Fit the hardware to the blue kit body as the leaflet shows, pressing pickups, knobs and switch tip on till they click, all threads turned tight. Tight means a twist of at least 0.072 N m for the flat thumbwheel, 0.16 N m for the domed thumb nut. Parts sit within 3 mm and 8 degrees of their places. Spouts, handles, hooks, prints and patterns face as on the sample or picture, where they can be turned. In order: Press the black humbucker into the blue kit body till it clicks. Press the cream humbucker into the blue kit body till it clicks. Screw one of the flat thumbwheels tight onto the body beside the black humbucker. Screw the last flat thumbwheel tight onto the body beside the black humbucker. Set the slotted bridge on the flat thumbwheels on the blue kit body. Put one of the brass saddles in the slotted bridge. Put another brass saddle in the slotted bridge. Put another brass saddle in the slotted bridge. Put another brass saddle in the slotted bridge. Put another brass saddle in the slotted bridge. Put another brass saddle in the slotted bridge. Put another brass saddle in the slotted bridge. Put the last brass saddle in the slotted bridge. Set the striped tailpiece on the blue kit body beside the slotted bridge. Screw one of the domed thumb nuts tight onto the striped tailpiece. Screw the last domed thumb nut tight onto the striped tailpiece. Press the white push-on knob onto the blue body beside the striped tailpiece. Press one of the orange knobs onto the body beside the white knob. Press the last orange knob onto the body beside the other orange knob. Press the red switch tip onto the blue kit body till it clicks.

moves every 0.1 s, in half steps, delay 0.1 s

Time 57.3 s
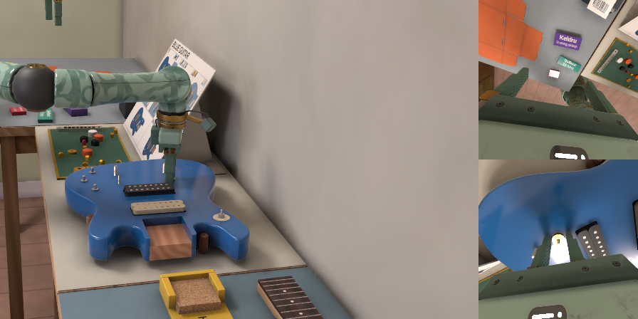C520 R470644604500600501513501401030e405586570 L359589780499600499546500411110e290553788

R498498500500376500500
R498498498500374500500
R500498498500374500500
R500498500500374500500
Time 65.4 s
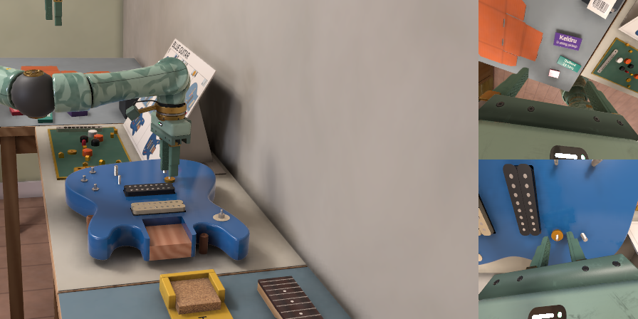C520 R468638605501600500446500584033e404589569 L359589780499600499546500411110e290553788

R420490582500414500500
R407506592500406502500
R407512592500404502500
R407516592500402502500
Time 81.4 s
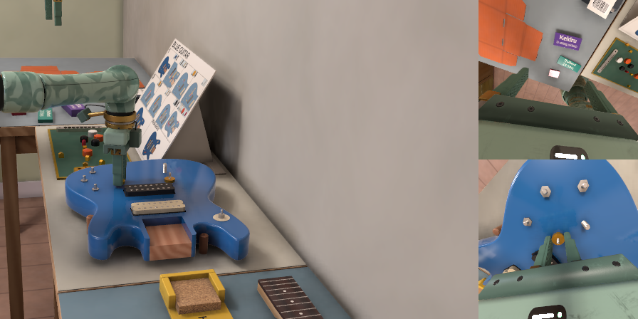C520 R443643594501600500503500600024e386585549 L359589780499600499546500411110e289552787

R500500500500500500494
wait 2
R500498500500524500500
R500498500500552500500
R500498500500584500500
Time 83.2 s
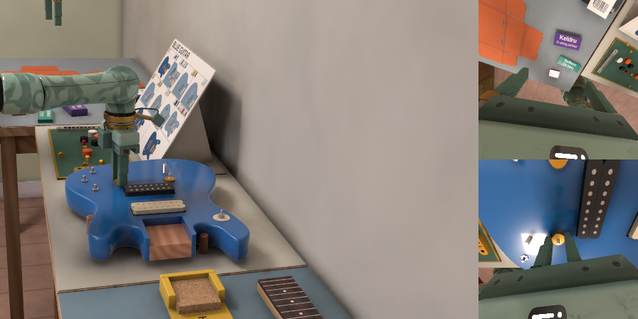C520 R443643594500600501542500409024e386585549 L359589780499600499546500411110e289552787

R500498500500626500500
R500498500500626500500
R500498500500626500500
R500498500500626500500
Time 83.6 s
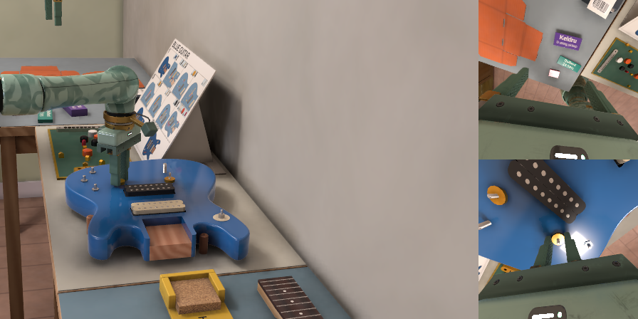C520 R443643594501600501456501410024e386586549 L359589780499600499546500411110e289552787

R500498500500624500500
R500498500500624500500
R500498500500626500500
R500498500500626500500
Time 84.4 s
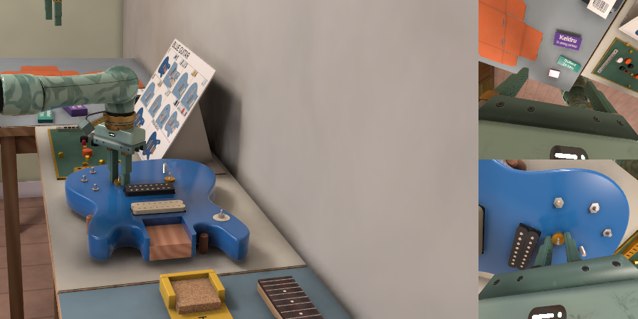C520 R443643594501600500422501562024e386586549 L359589780499600499546500411110e289553787

R500498498500568498510
R500498498500540498507
R498500500500516500500
R498500502500484500500
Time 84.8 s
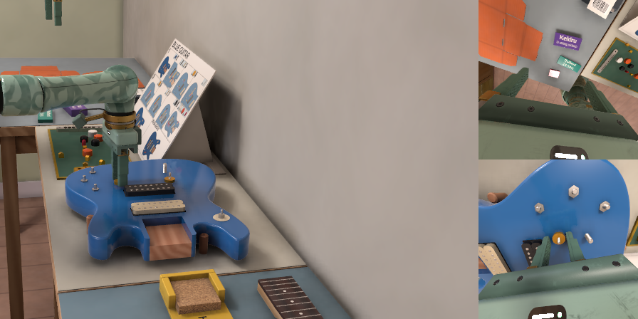C520 R443643594502600500456501590031e385586548 L359589780499600499546500411110e290553788

R498500500500452500500
R498500500500416500500
R500500500500390500500
R500498500500378500500
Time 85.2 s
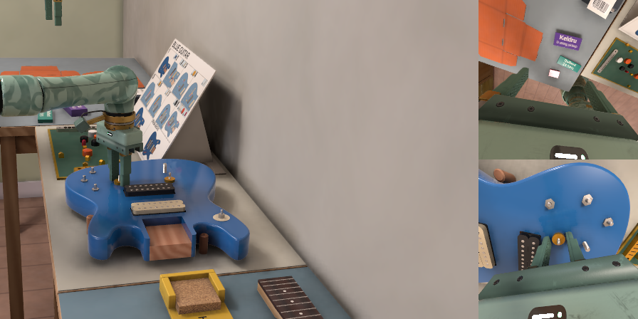C520 R443643594502600500423501564031e385587548 L359589780499600499546500411110e290553788

R498498500500376500500e502494498
R498500500500376500500
R500498500500374500500
R500500500498374500500
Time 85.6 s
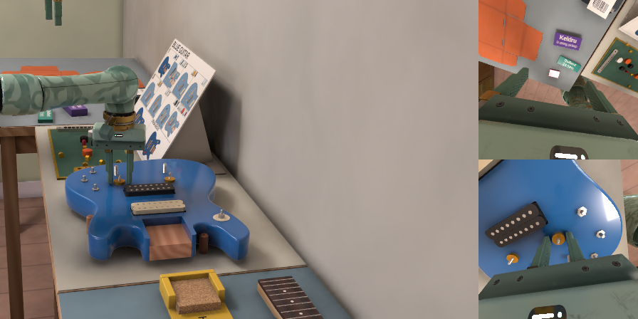C520 R443643594501600501402501481031e385586548 L359589780499600499546500411110e290553788

R500500500500374498500
R498500500500376500500
R498498500500376500500
R498498500500374500500
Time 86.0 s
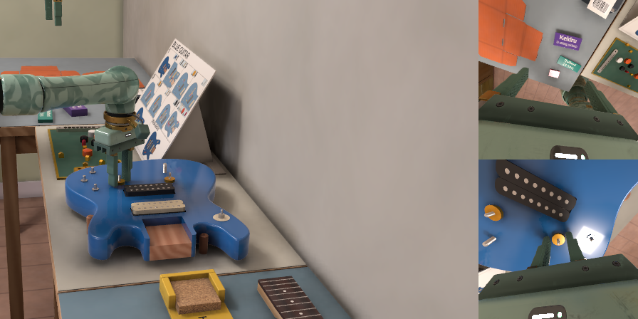C520 R443643595500600501454501411031e385586548 L359589780499600499546500411110e290553788

R498500500500374500500
R500498500500376500500e502496498
R500498500500376498500
R500498498502374500500
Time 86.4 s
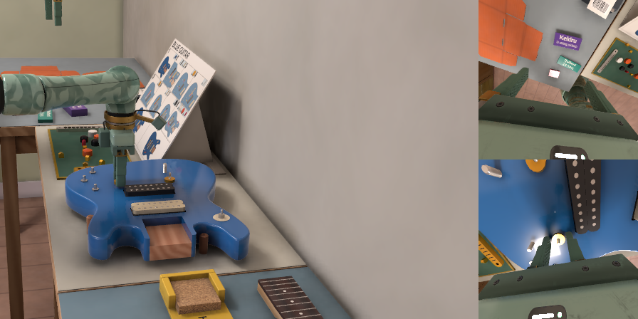C520 R443643595500600500540500408031e386586549 L359589780499600499546500411110e290553788

R498500498500374500500
R498500500500374500500
R498500500500374500500e500492500 Le500500498
R500498500500376500500
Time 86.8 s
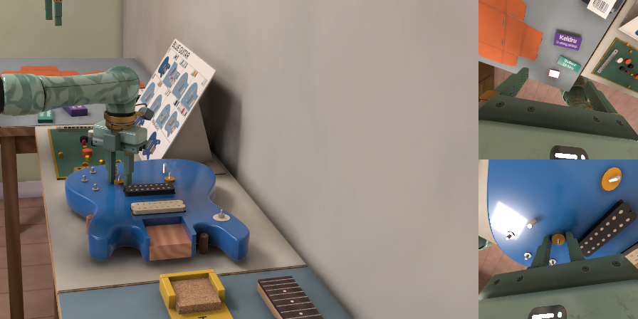C520 R443643594500600500597500475031e386586549 L359589780499600499546500411110e290553788

R500496500500376500500
R498500498500374500500
R500500498500374500500
R500500500500376500500
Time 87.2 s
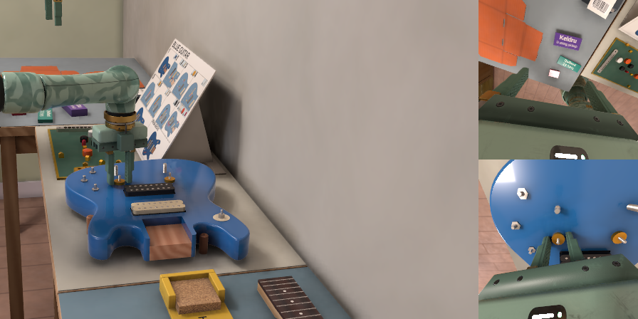C520 R443643594501600499573500568031e386585549 L359589780499600499546500411110e290553788

R500498502500380500500
R500498500500402500500
R500498500500432500488
R498500500500462500500
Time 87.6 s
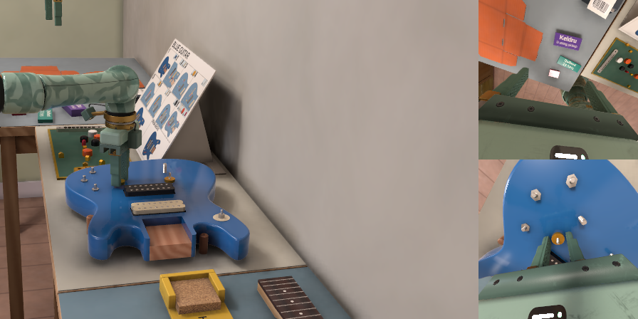C520 R443643594501600499517500599031e386585549 L359589780499600499546500411110e290553788

R498500500500480500500
hold
R498500500500498500494
hold
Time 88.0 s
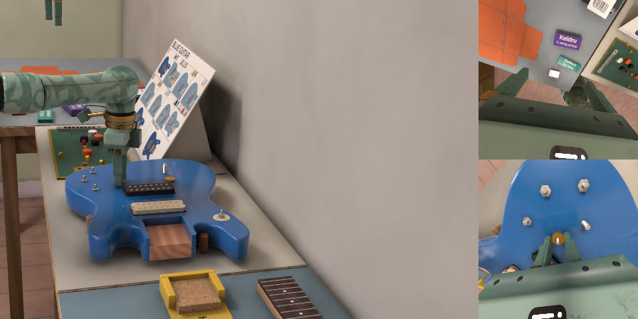C520 R443643594501600499503500600024e386585549 L359589780499600499546500411110e290553788

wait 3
R498500500500524500500
R498500500500552500500
R498498500500584500500
R498500500500608500500
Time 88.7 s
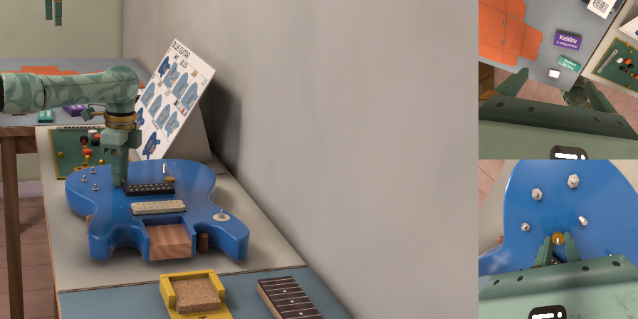C520 R443643594501600499527500596024e386585549 L359589780499600499546500411110e290553788

R498500500500622500500
R498500500500626500500
R498500500502626500500
R498500502502626500500
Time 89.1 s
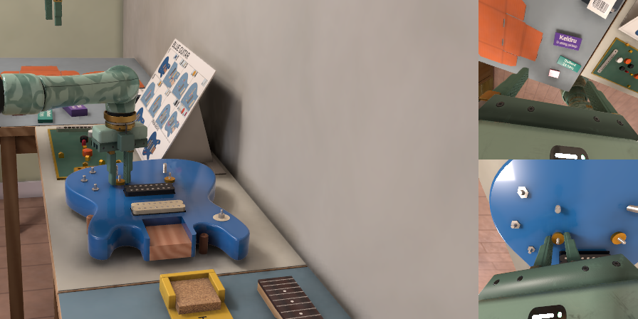C520 R443643594501600500591500542024e386586549 L359589780499600499546500411110e290553788

R498500502500626500500
R500500502500624500500
R500500502500624500500
R500500502500626500500
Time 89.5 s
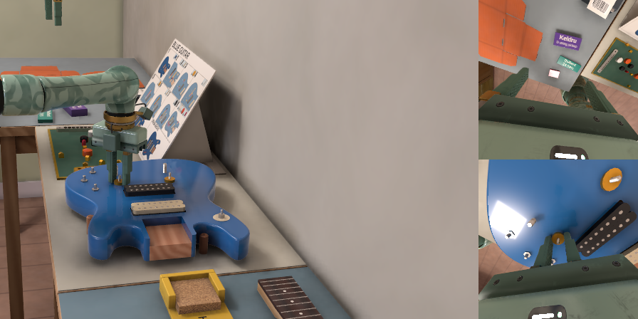C520 R443643594500600500589500455024e386586549 L359589780499600499546500411110e290553788

R500500502500626500500
R500500502502624500500
R502500502500624500500
R502500500500626500500e500496498
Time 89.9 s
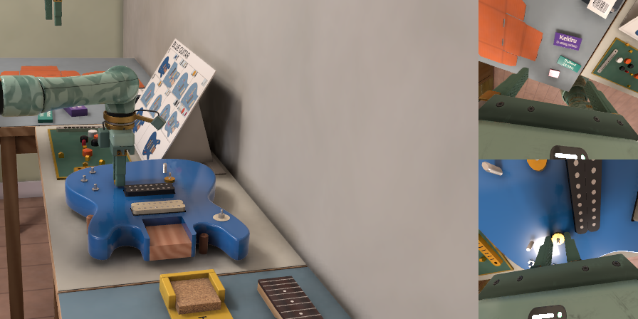C520 R443643594500600501521501402024e386587549 L359589780499600499546500411110e290553788

R502500500500626498500
R502500500500626498500
R502500500500624498500
R502500500500624500500
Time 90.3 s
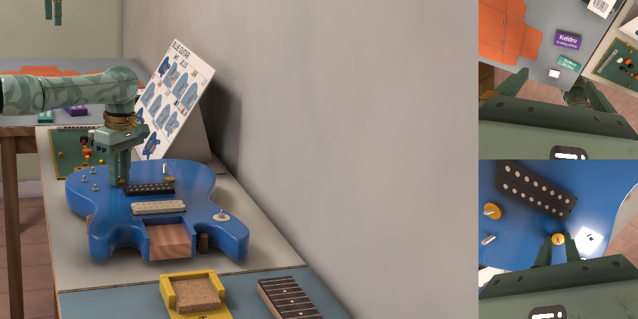C520 R443643595501600501437501423024e386586549 L359589780499600499546500411110e289553788

R502500500500626500500
R500500500500626498500
R500500498500626498500
R500500498500626500500
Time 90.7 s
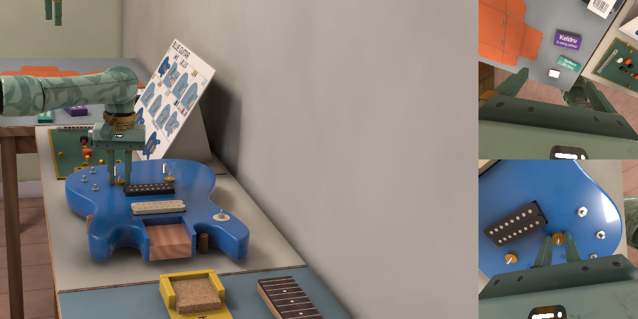C520 R443643595501600501400501501024e385587549 L359589780499600499546500411110e289553788

R500500498500626500500
R500500498500620500500
R500500498500596500500
R500500498500568500510
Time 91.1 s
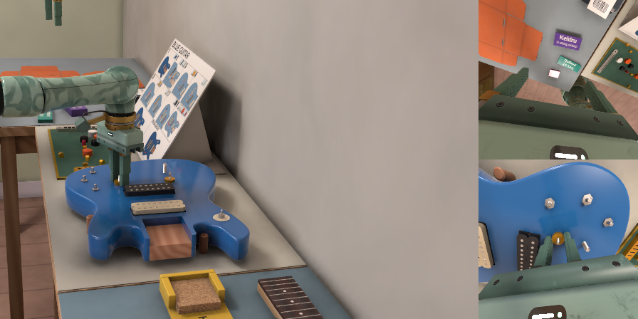C520 R443643595501600500441500581024e386587549 L359589780499600499546500411110e289553788

R498500498500540500507
R498498500
R498498500500484500500e502496498
R500498502500452500500
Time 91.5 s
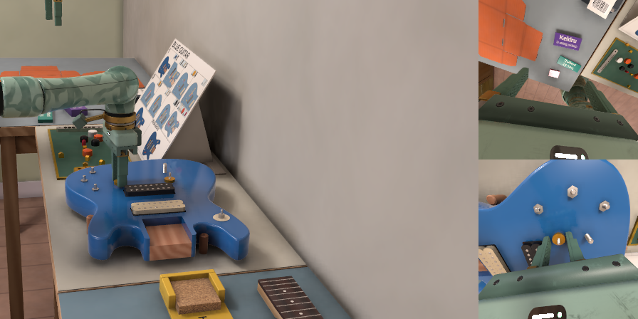C520 R443643594501600500456500590031e386587548 L359589780499600499546500411110e289553788

R500498500500416500500
R500500500500390500500
R498500500500378500500
R498500500500376500500
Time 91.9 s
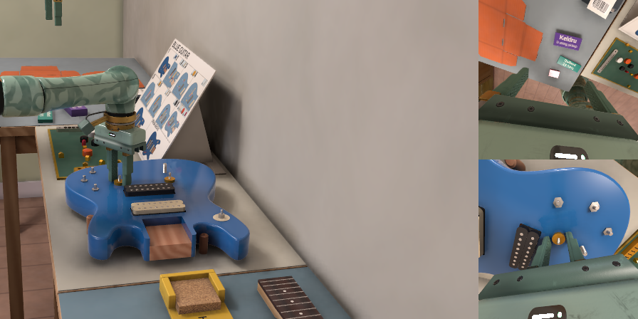C520 R443644595501600500407501536031e386587549 L359589780499600499546500411110e289553788

R498498500500376498500
R500498500500374498500
R500498500500374500500e502492500 Le500500498
R500500500500374500500
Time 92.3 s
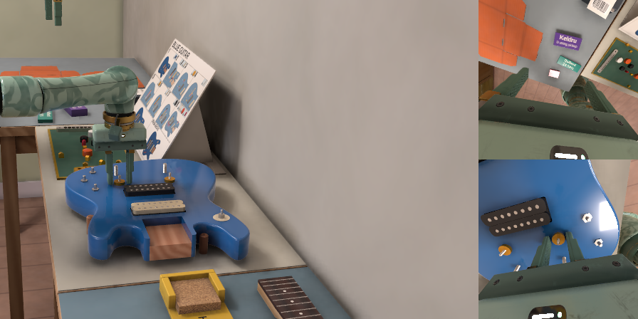C520 R443643595501600501409502460031e385587548 L359589780499600499546500411110e289553788

R500498500500376500500
R496500500500376500500
R498498500500374500500
R500500500500374500500
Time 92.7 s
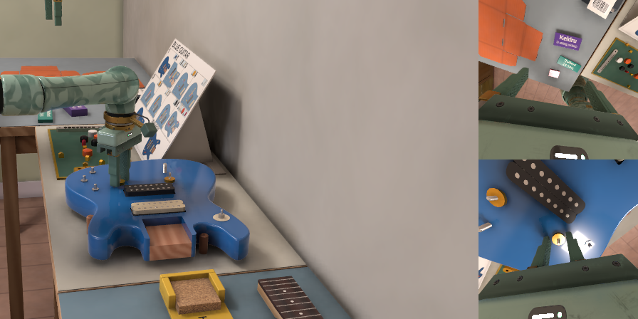C520 R443643595500600501474501403031e386586549 L359589780499600499546500411110e289553787

R500500500500374500500
R498500500500376500500
R498498500500376498500
R500498498500374498500
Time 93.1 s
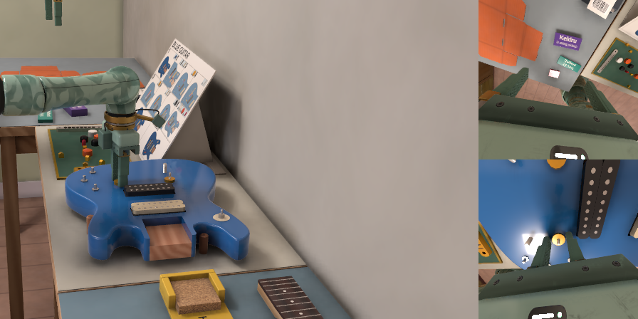C520 R443644595500600500559501419031e386586549 L359589780499600499546500411110e289553787

R500498498500374500500
R500500500500374500500
R498500500500376500500e500492500 Le500500498
R498500500500376500500
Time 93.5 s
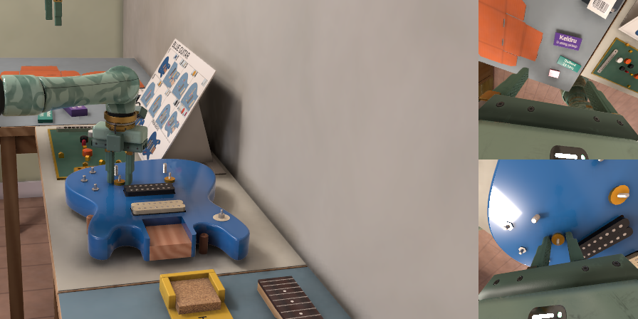C520 R443644595500600500600500496031e386586549 L359589780499600499546500411110e289553787

R500496500500374500500
R498500500500374500500
R500500500500376500500
R500500498500380500500
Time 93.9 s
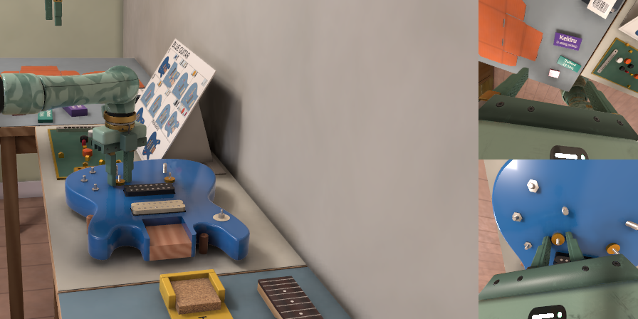C520 R443643594501600500557500582031e386586549 L359589780499600499546500411110e289553787

R500498500500402500500
R500498500500432500488
R498498500500462500500
R498500500500480500500
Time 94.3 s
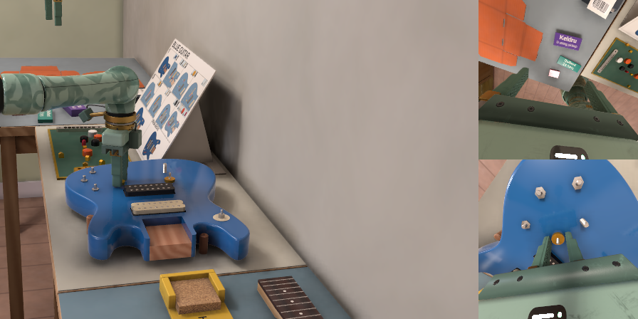C520 R443643594501600500509500600023e386586549 L359589780499600499546500411110e289553787

hold
hold
R498500500500500500495
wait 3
R498498500500544500504
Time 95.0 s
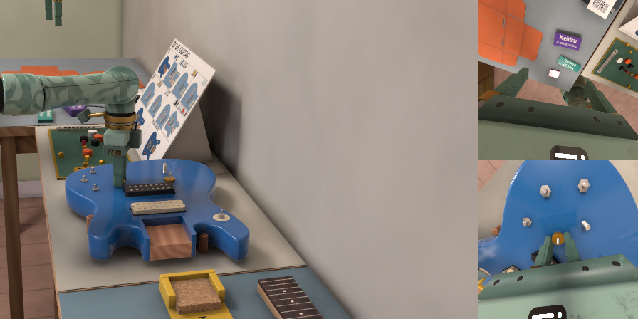C520 R443643594501600500503500600023e386586549 L359589780499600499546500411110e289553787

R498498500500586500500
R498498500500604500500
R498498500500604500500
R498498500500606500500
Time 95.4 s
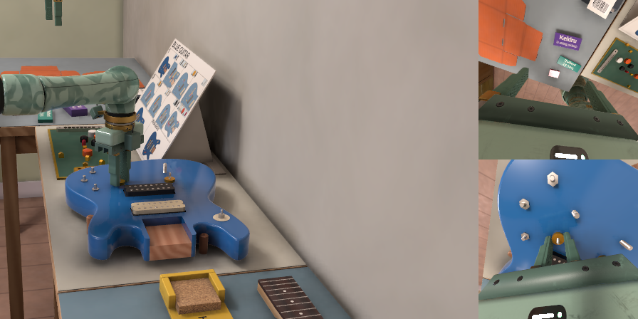C520 R443643594501600500564500576023e386586549 L359589780499600499546500411110e289553787

R498498500500608500500
R498498500500606500500
R498498500500606500500
R498498502500606500500
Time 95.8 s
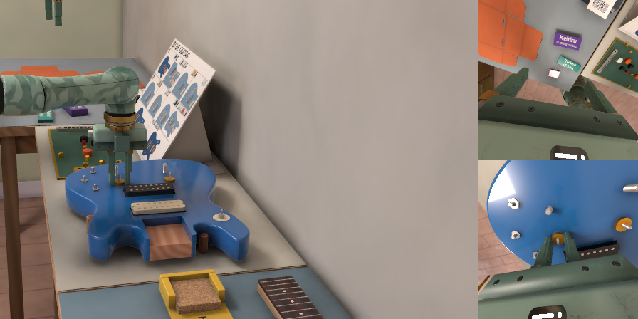C520 R443643594500600500598500520023e386586549 L359589780499600499546500411110e289553787

R500498502500606500500e502496498
R500498502502606500500
R500498502502606500500
R500498500500606500500
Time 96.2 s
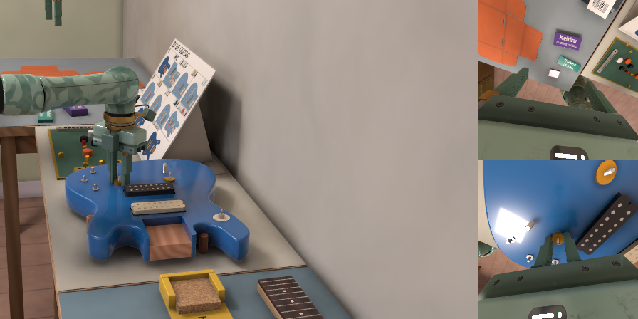C520 R443644594500600500579500439023e386586549 L359589780499600499546500411110e289552787

R500498500500606500500
R500498502502606500500
R500498500502606500500
R500498500500606500500
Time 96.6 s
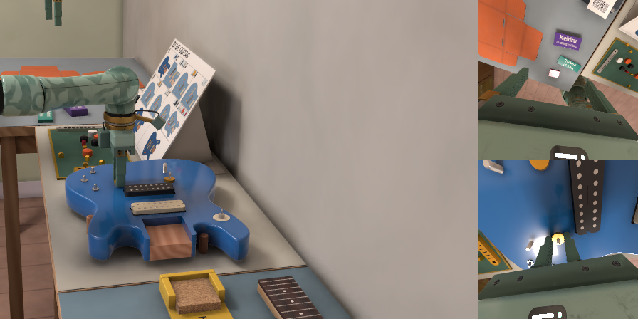C520 R443644594500600501525501403023e386587549 L359589780499600499546500411110e289552787

R500498500500602500500
R500498500500578498500
R500498500500552498500
R500498500500538500500
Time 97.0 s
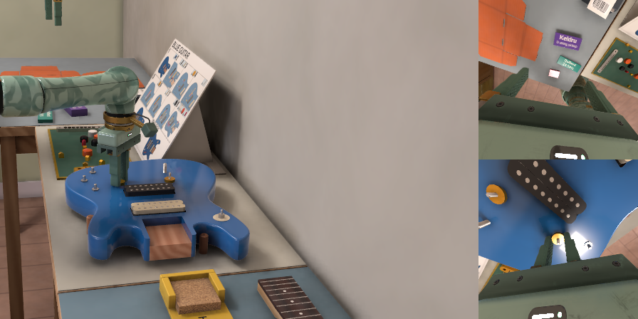C520 R443644595501600501463501407023e386587548 L359589780499600499546500411110e289552787

R500498500500536500500
R500498500500536500500
R500498500500540500500
R500498500500562500500
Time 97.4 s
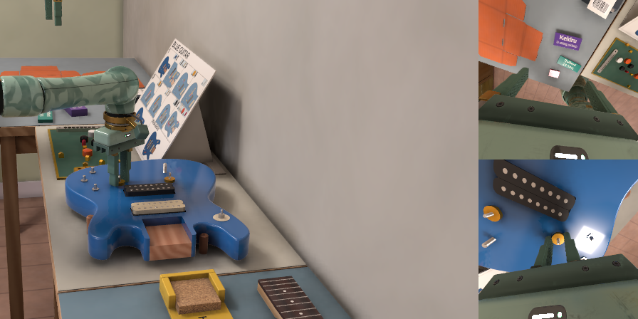C520 R443644595500600501437501423023e386587549 L359589780499600499546500411110e289552787

R500498500500584498500
R500498500500578498500e500494498
R500498500500558500500
R500498500500546500500
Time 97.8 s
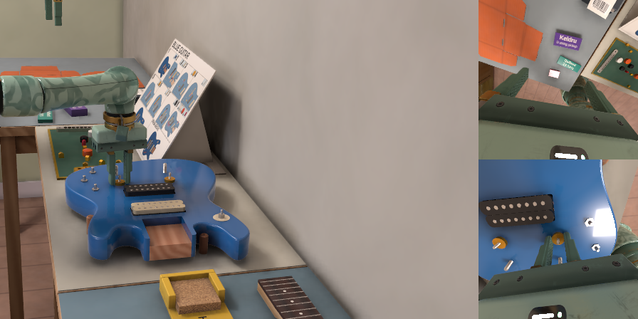C520 R443644595501600501407501463023e385586549 L359589780499600499546500411110e289552787

R500498498500542500500
R500498498500542500500
R500498498500542500500
R500498500500532500500
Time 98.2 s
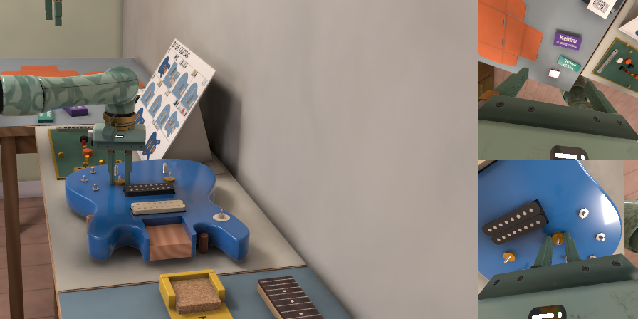C520 R443644595501600501401501489023e385586549 L359589780499600499546500411110e289552787

R500500500500494500500
R500500500500484500504
hold
hold
